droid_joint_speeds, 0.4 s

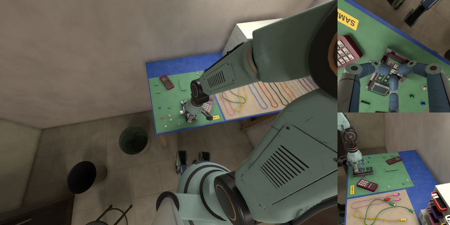R joints -18 10 135 -7 25 -80, 292 99 32, 1 0 -100, -23 97 0, 17, tips 0 -16 132, 14 8 131, -14 8 133. Torso joints 217. Base. Camera 35 213 619, 41 2 -91, 5 -100 0

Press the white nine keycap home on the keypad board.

[0.00, 0.05, -0.01, 0.00, -0.02, 0.00, 0.87, 0.000, -0.001, 0.005, 0.001, 0.000, 0.005, 0.000, 0.000, 0.000, 0.000, 0.000, 0.000, 0.000]
